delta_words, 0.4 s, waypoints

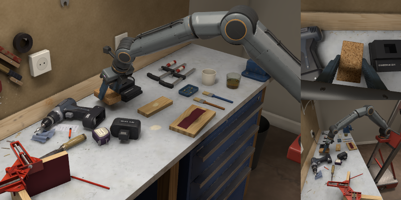R -163 797 1442, -33 87 36, 74 0 67, 61. Camera 863, 1 50 87, 100 -2 0

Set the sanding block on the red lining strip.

R right 9 up 25 near 2 cw 1 close 10
